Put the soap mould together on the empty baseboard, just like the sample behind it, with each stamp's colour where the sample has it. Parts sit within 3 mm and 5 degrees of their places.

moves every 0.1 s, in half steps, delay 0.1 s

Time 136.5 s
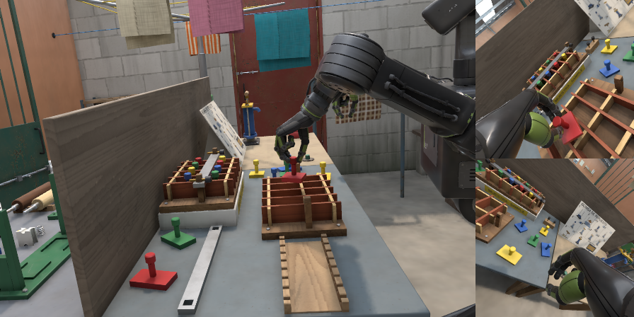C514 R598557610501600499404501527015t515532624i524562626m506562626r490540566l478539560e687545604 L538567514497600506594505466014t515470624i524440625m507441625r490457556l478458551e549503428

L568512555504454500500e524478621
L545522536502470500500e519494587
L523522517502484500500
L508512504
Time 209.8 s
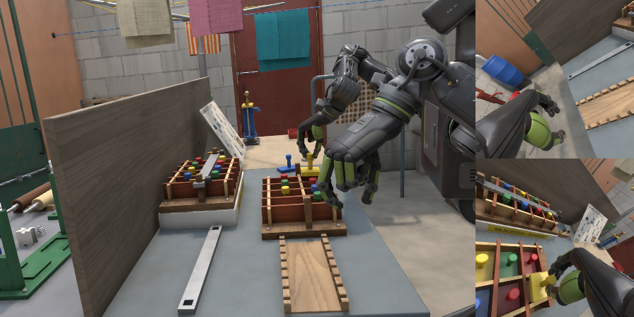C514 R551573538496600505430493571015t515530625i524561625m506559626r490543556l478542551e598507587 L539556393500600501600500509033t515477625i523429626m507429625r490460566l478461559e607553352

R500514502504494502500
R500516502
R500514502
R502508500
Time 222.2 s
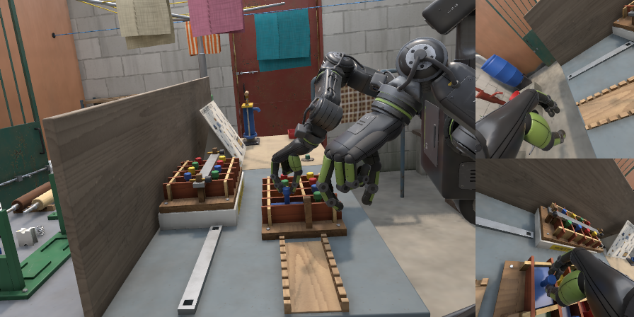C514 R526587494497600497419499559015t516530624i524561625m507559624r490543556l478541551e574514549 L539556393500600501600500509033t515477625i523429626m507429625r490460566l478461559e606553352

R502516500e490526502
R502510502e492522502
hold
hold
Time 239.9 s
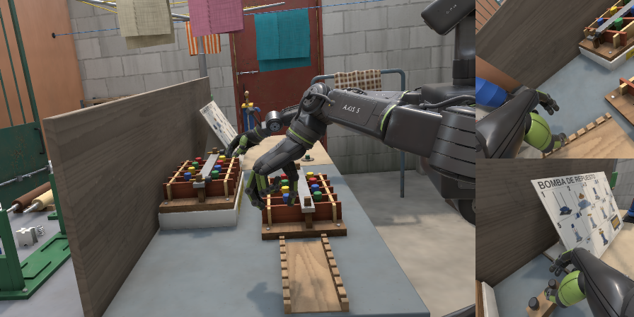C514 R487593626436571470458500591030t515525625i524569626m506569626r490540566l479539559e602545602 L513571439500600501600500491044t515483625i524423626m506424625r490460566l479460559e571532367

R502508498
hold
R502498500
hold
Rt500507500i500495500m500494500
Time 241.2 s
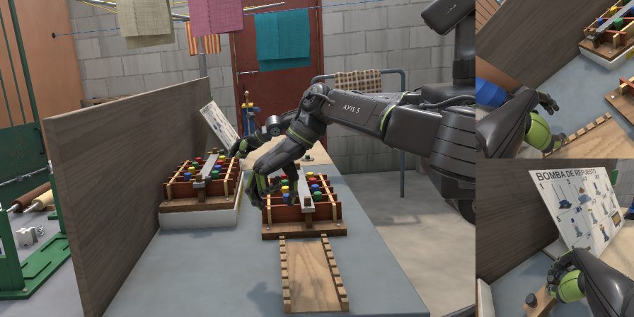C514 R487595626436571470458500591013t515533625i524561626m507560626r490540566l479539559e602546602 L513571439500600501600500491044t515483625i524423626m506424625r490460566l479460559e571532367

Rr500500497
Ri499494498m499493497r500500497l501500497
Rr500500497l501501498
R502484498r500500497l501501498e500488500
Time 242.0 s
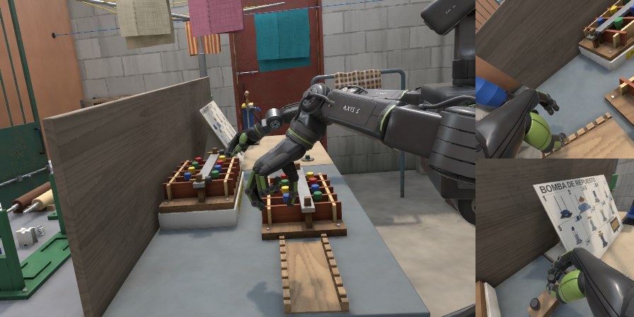C514 R488583625437572470456499590012t515534624i524561625m506560625r491540559l479539553e605540604 L513571439500600501600500491044t515483625i524423626m506424625r490460566l479460559e571532367

R548452454530460493500
R562476440538448491500r499501498l500501499
R566490434540444491500e565484526
R566496432542442492500
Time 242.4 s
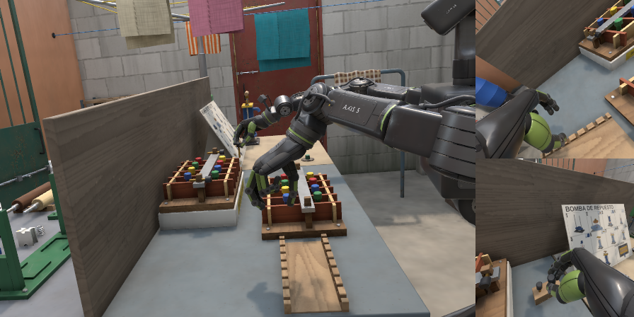C514 R502577612454584472424479562011t515534624i524561625m506560625r490542556l479541552e618535610 L513571439500600501600500491044t515483625i524423626m506424625r490460566l479460559e571532367

R566498432542442492500m500494498r500502499l500501499
R568498432542442494500
R571498431542442496500
R571498429542442500500
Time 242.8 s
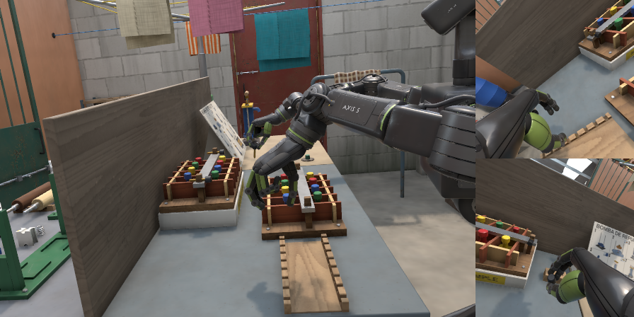C514 R515577600466593483407470522011t515534624i524561625m506560625r490543556l478542551e630535614 L513571439500600501600500491044t515483625i524423626m506424625r490460566l479460559e571532367

R571498429540442503500
R573500429540442509500e556508508
R575500431537442515500e560512506
R577500431535442519500e562518504
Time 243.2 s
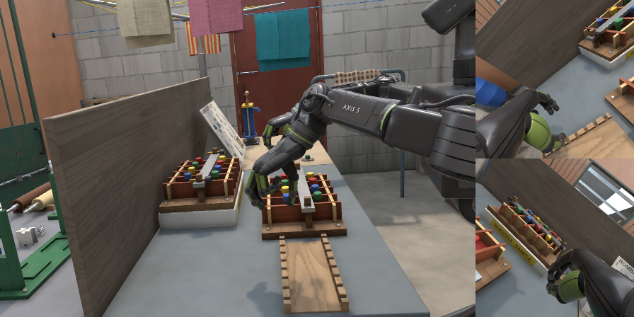C514 R531577585464593496411465472011t515534624i524561625m506560626r490543556l478542551e643537615 L513571439500600501600500491044t515483625i524423626m506424625r490460566l479460559e571532367

R577502431535442523500
R574502433533442527500
R572504435529444529500
R572504437529444529500
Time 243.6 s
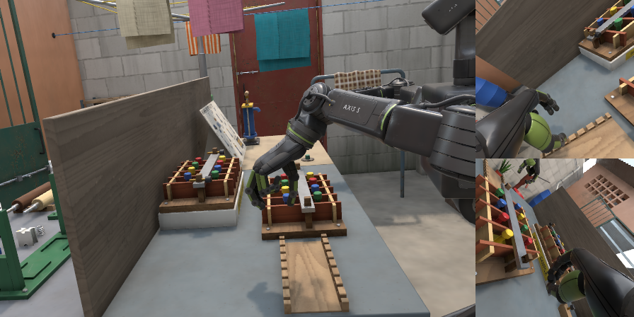C514 R548577569444583500444462426011t515534624i524561625m506560626r490543556l478542551e656542615 L513571439500600501600500491044t515483625i524423626m506424625r490460566l479460559e571532367

R572504439529442529500
R568512440529444529500
R562530446525450527500
R545542462517464519500
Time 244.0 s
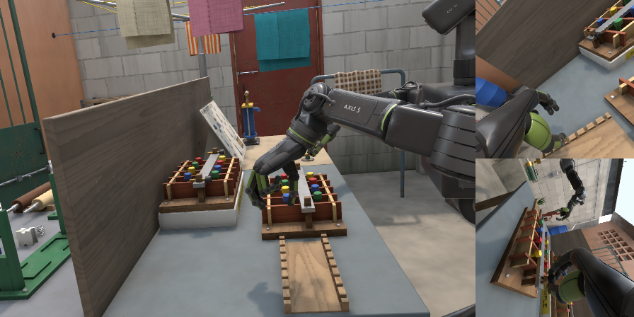C514 R561580558431572492481471406011t515534624i524561625m506560626r490543556l478542551e666546613 L513571439500600501600500491044t515483625i524423626m506424625r490460566l479460559e571532367

R523546479510480508500
R506536492504492502500
R500518498
hold
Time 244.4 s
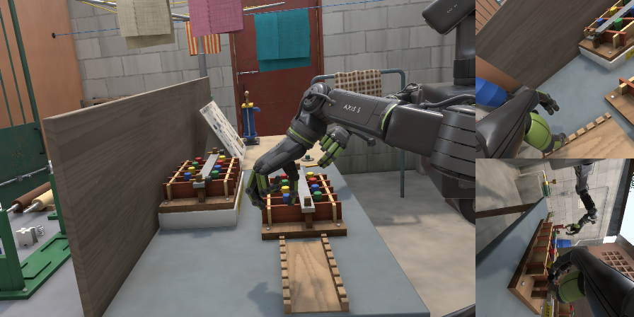C514 R564587555429569489491474404011t515534624i524561625m506560626r490543556l478542551e666546613 L513571439500600501600500491044t515483625i524423626m506424625r490460566l479460559e571532367

hold
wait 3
R500500502t501512497i498492498
hold
hold
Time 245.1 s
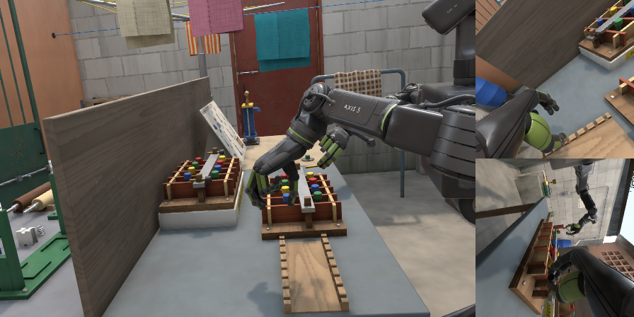C514 R564587555429569489491474404011t515534625i524560626m506559625r490543556l478542551e666546613 L513571439500600501600500491044t515483625i524423626m506424625r490460566l479460559e571532367

hold
R490500502502496510500
R480502503505494518500
R484504501504496512500
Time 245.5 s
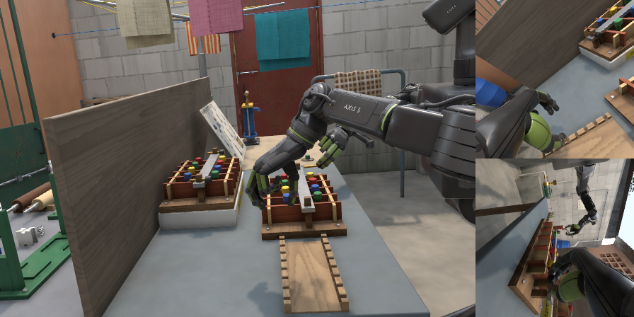C514 R561587556424564488495476403011t515534625i524560626m506559625r490543556l478542551e665546614 L513571439500600501600500491044t515483625i524423626m506424625r490460566l479460559e571532367

R494504500502498504500
R498502500
R498500500
R496500500m501496498
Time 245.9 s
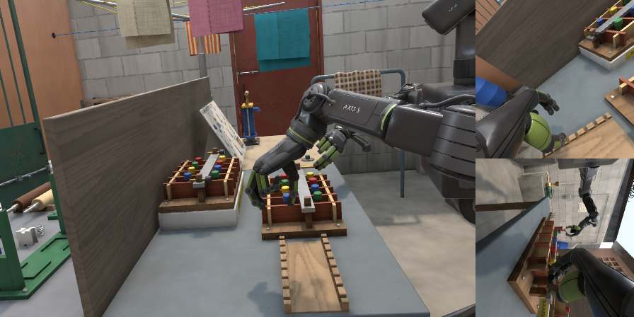C514 R560588556423563488496476403011t515534625i524560626m506559625r490543556l478542551e664546614 L513571439500600501600500491044t515483625i524423626m506424625r490460566l479460559e571532367

R496500502
R496500500
R496498496
R496498498
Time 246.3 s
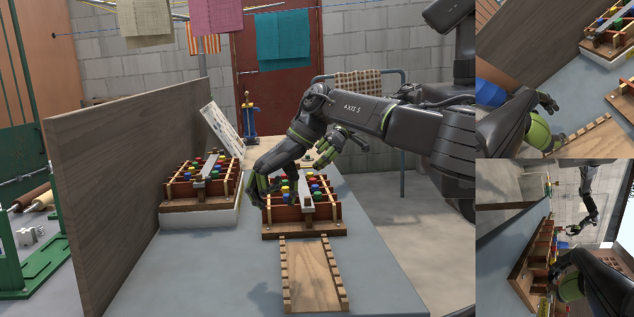C514 R559588556423563488496476403012t515534625i524560626m507560625r490543556l478542551e662546614 L513571439500600501600500491044t515483625i524423626m506424625r490460566l479460559e571532367

R496498500
hold
hold
hold
R494498500502502498500
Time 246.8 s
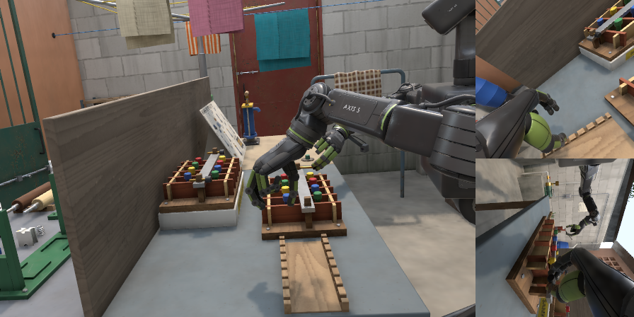C514 R559588556423563488496476403012t515534625i524560626m507560625r490543556l478542551e662546614 L513571439500600501600500491044t515483625i524423626m506424625r490460566l479460559e571532367

R486496501504502496500
R480496501
R478498501
R478498501
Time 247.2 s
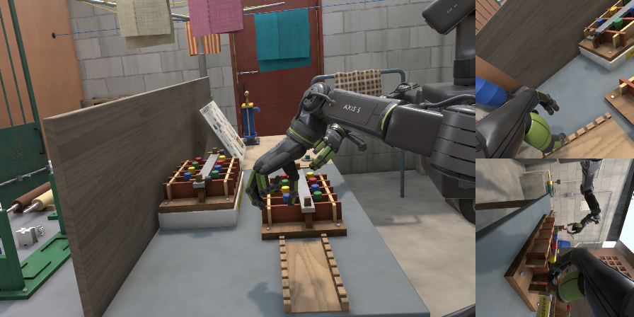C514 R555588556425565490495478403012t515534625i524560626m507560625r490543556l478542551e657545615 L513571439500600501600500491044t515483625i524423626m506424625r490460566l479460559e571532367

R476498501
R480498501
R486498501
R492498502
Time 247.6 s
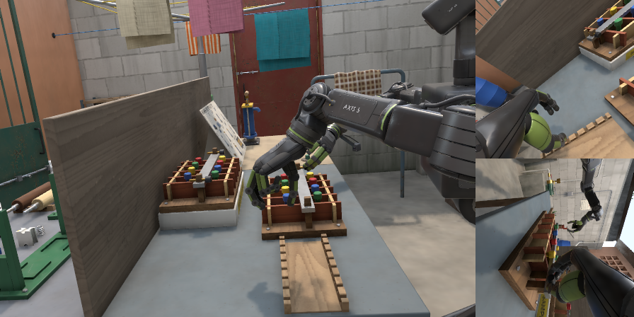C514 R551588556425565490495478403011t515534625i524560626m507560625r490543556l478542551e653544616 L513571439500600501600500491044t515483625i524423626m506424625r490460566l479460559e571532367

hold
hold
hold
Rt500506498i499496498m500498499
Rt500499500i500499500m500499500
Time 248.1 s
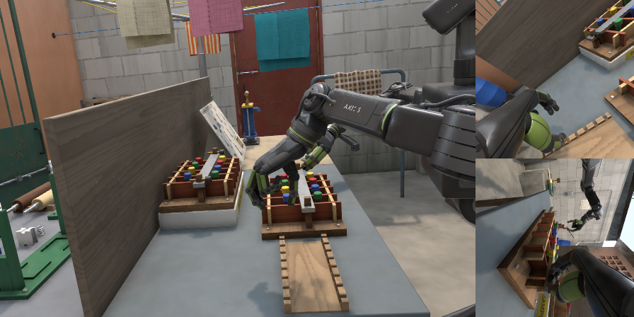C514 R550588557425565490494478403012t515534625i524561626m507560625r490543556l478542551e653544616 L513571439500600501600500491044t515483625i524423626m506424625r490460566l479460559e571532367

Rt500498500i500502500m500502500
Rt500496500i500504500m500504500
Rt500493500i499506500m500506500r500499502l500499501
Rt499492500i499505500m500506500r500496504l501497503
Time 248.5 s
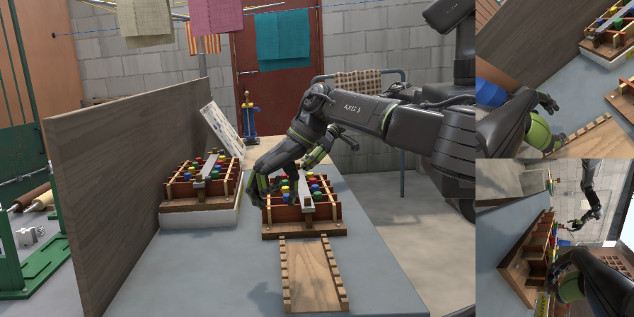C514 R550588556424565490495478403017t516533624i524565626m507564626r490543556l478541551e653544616 L513571439500600501600500491044t515483625i524423626m506424625r490460566l479460559e571532367

Rt499492500i500502500m499502500r500499505l500498505
Rt499492500i500499499r500499503
Rr500501505l500500502
Rt499495501l501500502
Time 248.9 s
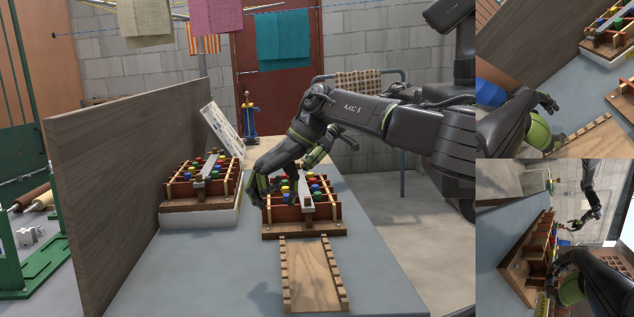C514 R550588557424565490494478403027t515524624i523566625m506566626r490541562l478539556e652544616 L513571439500600501600500491044t515483625i524423626m506424625r490460566l479460559e571532367

Rt500502501
Rr500500502
Rt500504500l500500502
Rr500499501
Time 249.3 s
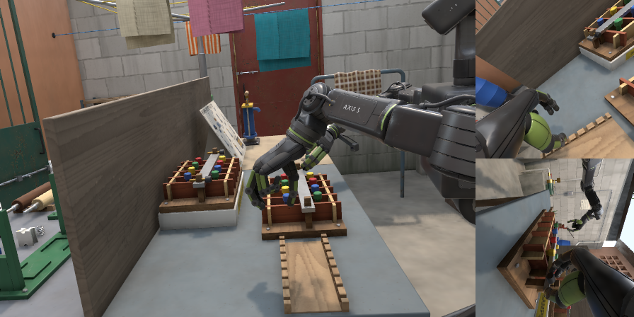C514 R550588557424565490495478403026t515526625i523566625m506566626r490541565l479539557e652544616 L513571439500600501600500491044t515483625i524423626m506424625r490460566l479460559e571532367

R502494500t500499500i500503501m500503500r500499501l500500502 L500498498
R500476500500502500500t500498500 L496490488
R496456504498506498500 L493484474
R477446517488520488500i500501500 L490488458
